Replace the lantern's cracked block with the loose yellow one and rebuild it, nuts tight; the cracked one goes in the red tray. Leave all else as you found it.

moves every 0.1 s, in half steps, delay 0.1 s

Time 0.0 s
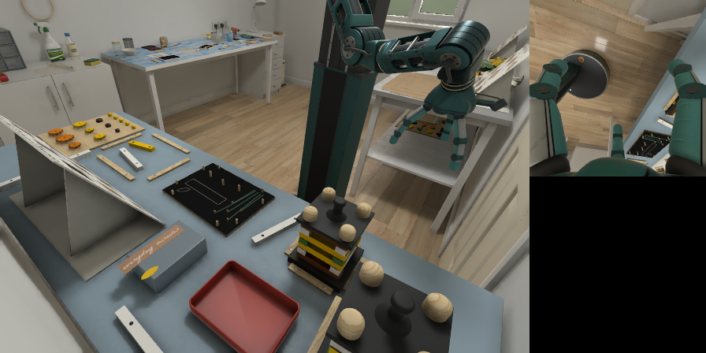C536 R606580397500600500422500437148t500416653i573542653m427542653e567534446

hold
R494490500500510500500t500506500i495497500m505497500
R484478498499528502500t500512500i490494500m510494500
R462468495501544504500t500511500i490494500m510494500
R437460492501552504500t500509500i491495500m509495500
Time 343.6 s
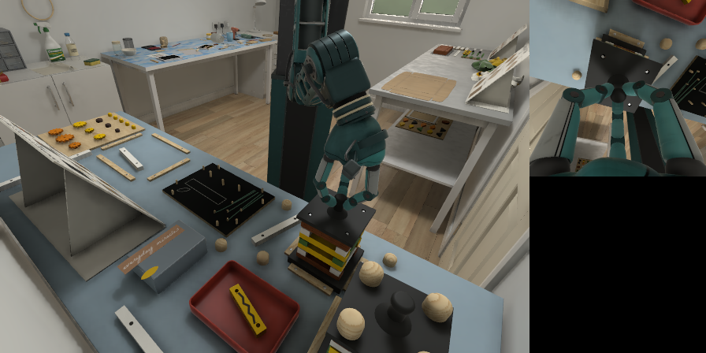C536 R539581347500600499435501576015t500485652i515508652m486508652e529551420

R500514500
R500504500
R500502500
hold
Rt500512494i486491492m514491492
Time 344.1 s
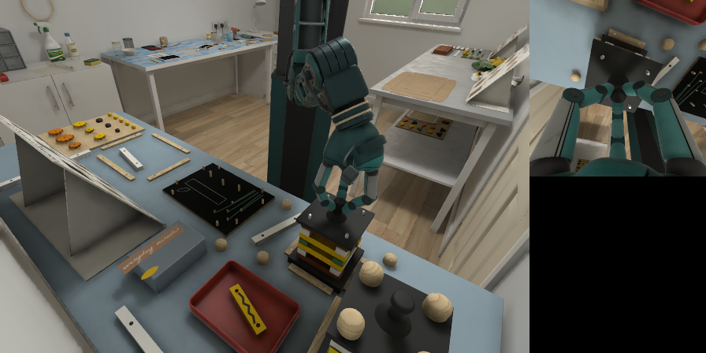C536 R539583347500600499435501576017t500484652i515509652m486508652e529552421

Rt500504499i495497498m505497498
Rt500499500i501500500m499500500
Rt500499500
Rt500498500i501501500m499501500
Rt500498500i502501500m498501500
Rt500494500i505503500m495503500
Rt500491500i508505500m492505500
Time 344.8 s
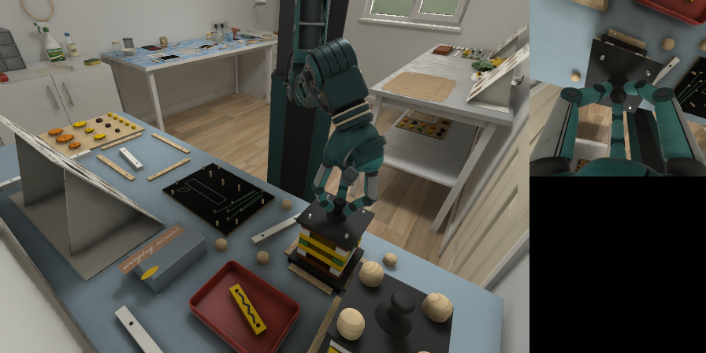C536 R539584347500600499435501576021t500482653i517510652m484509653e529552421

Ri506503500
hold
hold
hold
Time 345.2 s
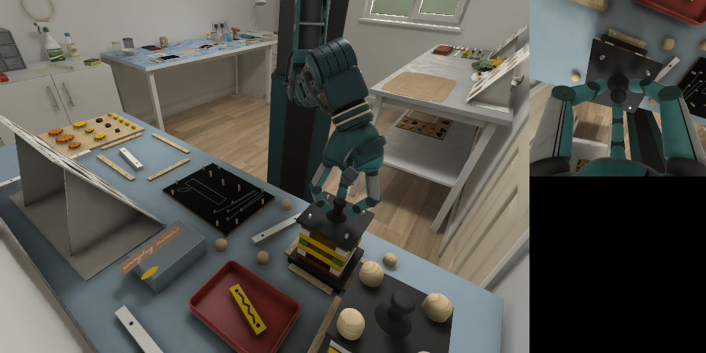C536 R539584347500600499435501576038t500473653i524514652m476514653e529552421

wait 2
R500496500
R500474500
R499452504
R494450530502494501500
R485462558502488501500
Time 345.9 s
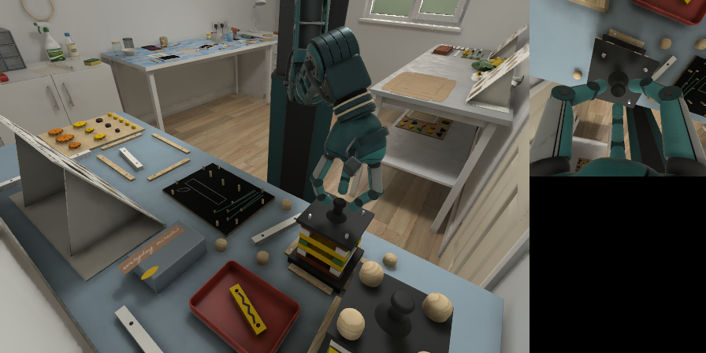C536 R539578347500600499435501576038t500473653i524514652m476514653e529551420

R474496584500486500500
R466532598500484500500
R463556602502482501500
R463566595502482501500
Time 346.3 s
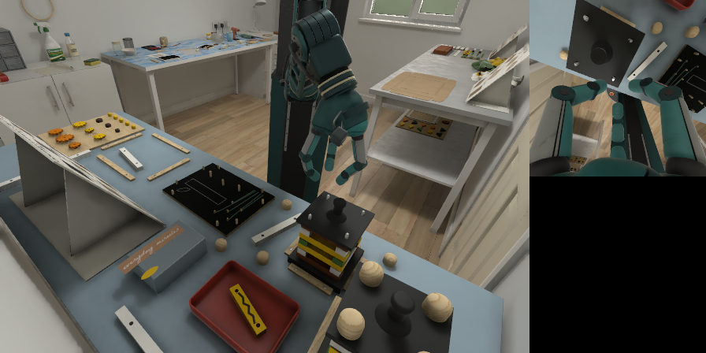C536 R534577363500600499427501569038t500473653i524514652m476514653e527555432

R460576586502484501500
R460584575502484501500
R462592558502482501500
R465594543502484501500
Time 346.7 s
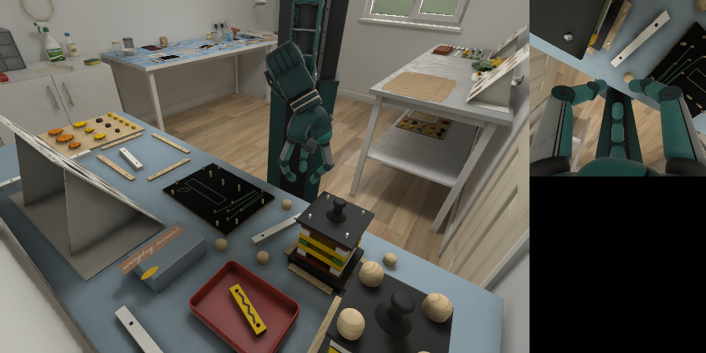C536 R526591380500600499420501560038t500473653i524514652m476514653e529558452

R475582523502488501500
R487562506500492500500
R496534501
hold
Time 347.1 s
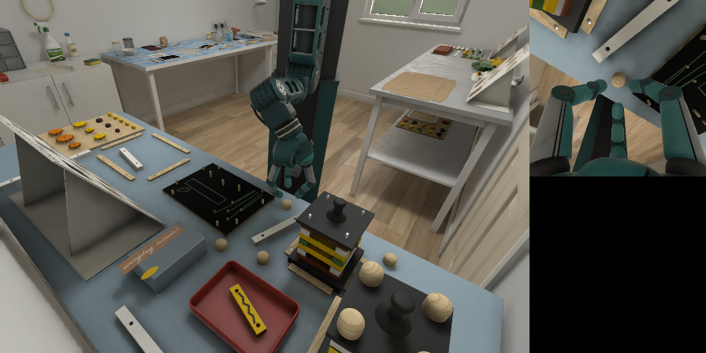C536 R520611388501600500414501551038t500473653i524514652m476514653e531558457

hold
hold
R500516500
R500536500
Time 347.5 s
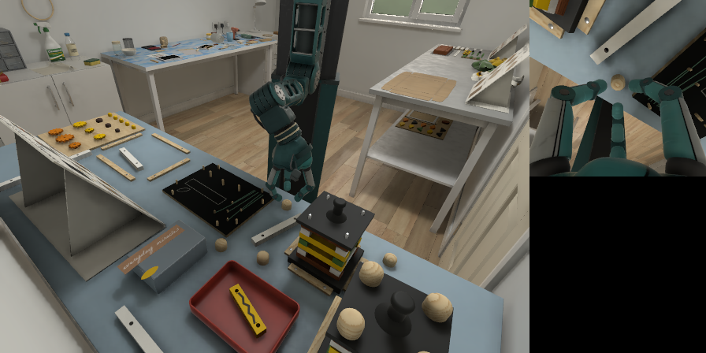C536 R520612388500600500414500550038t500473653i524514652m476514653e531558457

R500542500
R500536500
R500520500
hold
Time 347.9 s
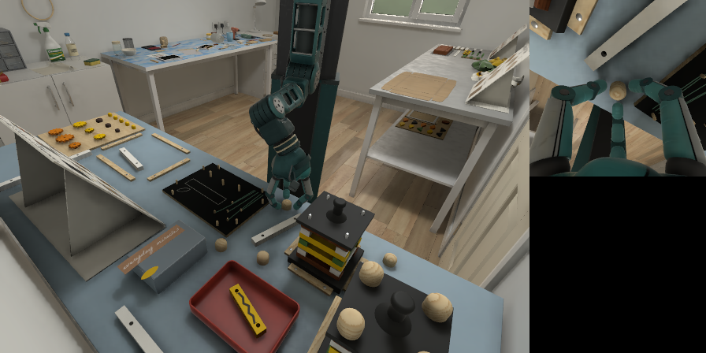C536 R520620388500600500414500551038t500473653i524514652m476514653e531558457

hold
Rt500503500i498499500m503498500
Rt500509500i493496500m508496500
Rt500504500i497498500m503498500
Rt500505499i494496498m506496498
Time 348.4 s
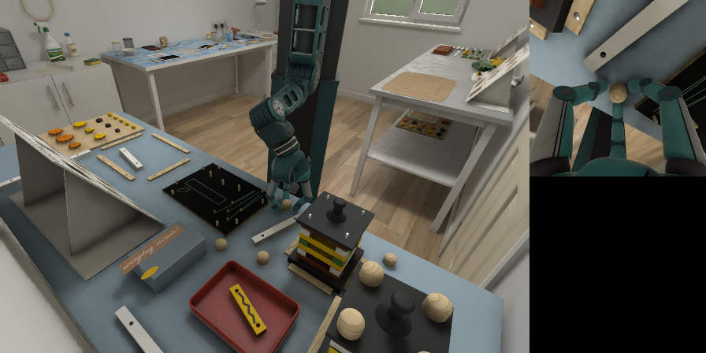C536 R520621388500600500414500550033t500476653i522513652m478512653e531558457

Rt500502500i498499500m502499500
Rt500505500i496498500m504498500
Rt500501500i499500500m501500500
Rt500504498i495497497m506497497
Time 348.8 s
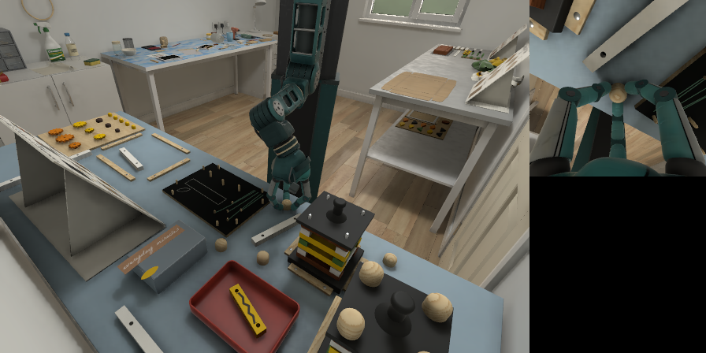C536 R520621388500600500414500550024t500480653i518510652m482510653e531558457

Rt500507496i490494495m510494494
Rt500509495i489494494m512493493
R500496500m511494495
R500474500
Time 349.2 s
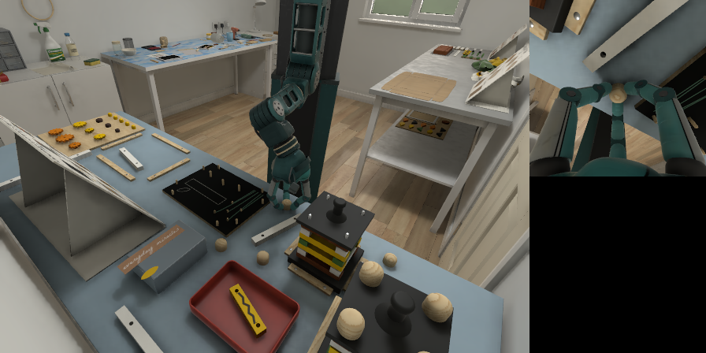C536 R520621388500600500414500550021t500481652i517510652m484509651e531558457

R503446499500498500500t500508497
R511422500500492500500
R520406497500484500500
R533400480502480501500
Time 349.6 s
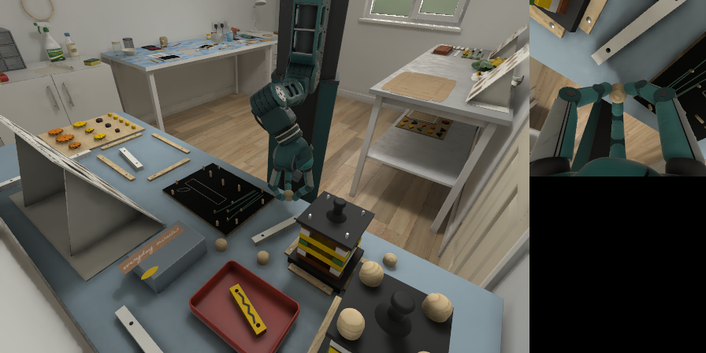C536 R521610388500600499412500548021t500481652i517510651m483510652e531558458

R542398460502478501500
R547404436503478499500
R546416421501480498500
R542432407501486498500
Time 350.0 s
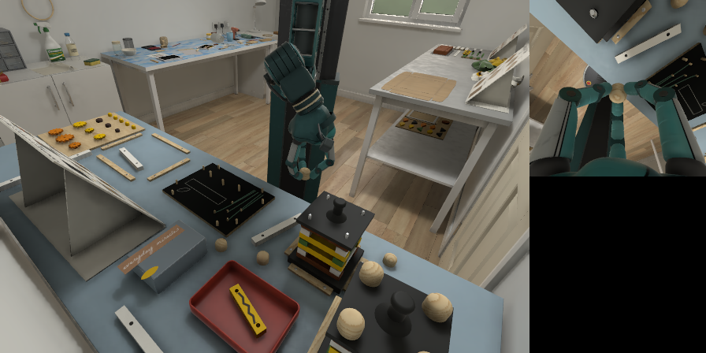C536 R529589380500600500406500534021t500481652i517510651m483510652e527557445

R537450403500490500500
R524484428500486500500
R512512462499480497500
R505516487499486497500
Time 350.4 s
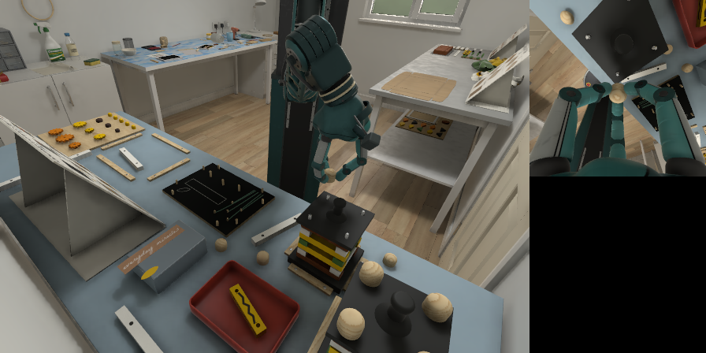C536 R537579362499600500403499524021t500481652i517510651m483510652e526552424

hold
hold
R498500499
hold
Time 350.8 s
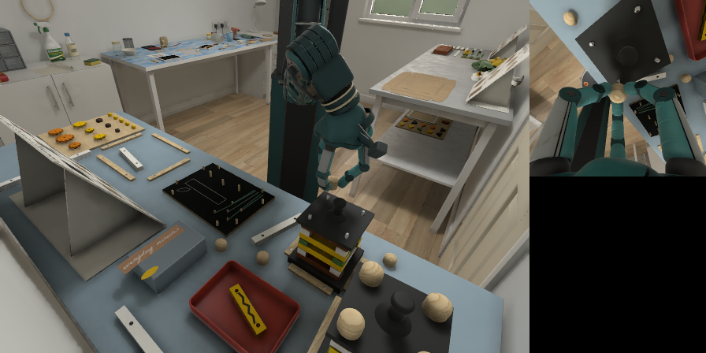C536 R537580360500600500402500518021t500481652i517510651m483510652e526552422

R501506498
R500516500
R499522502
R500522500
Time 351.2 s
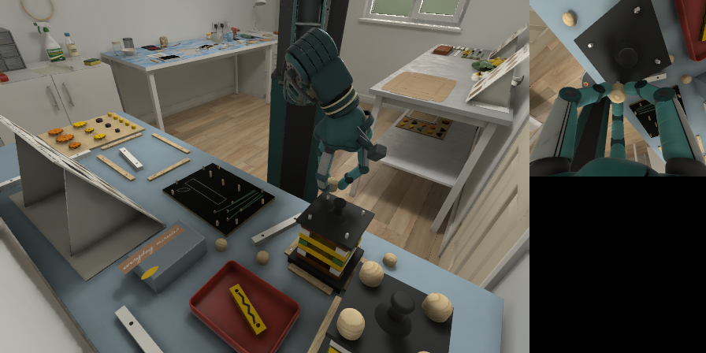C536 R537582360500600500402500518021t500481652i517510651m483510652e526552423

R500520500
R500520500
R500514500500524500500
R500506500499568502500
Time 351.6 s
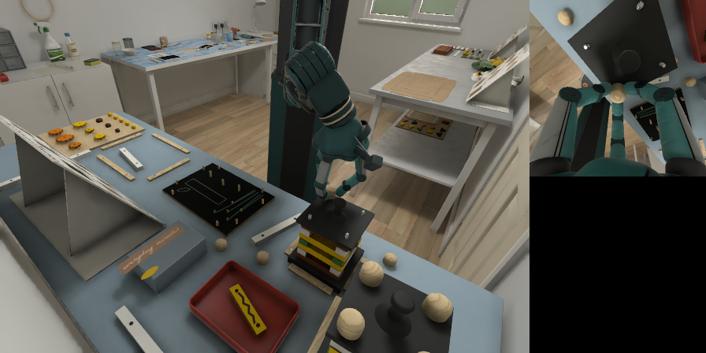C536 R537587360500600500402500518021t500481652i517510651m483510652e526553424

R500502500499600502500
R500502500500612500500
R500502500498588499500
R500502500498542499500
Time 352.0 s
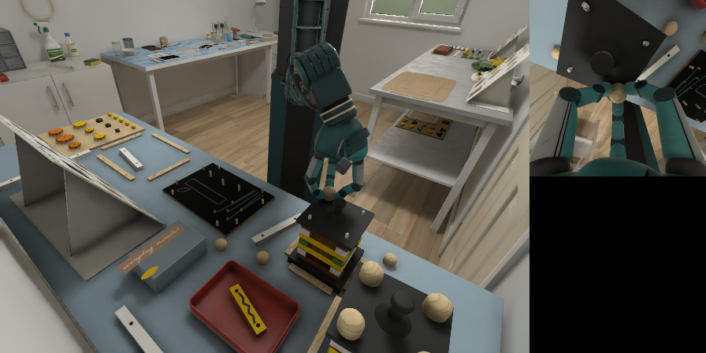C536 R537587360500600501432499573021t500481652i517510651m484509652e528555433

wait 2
Rt500506498i493496497m508496496
Rt500502499i497499499m503498499
Rt500499500i501500500m499500500
Rt500499500i501501500m499501500
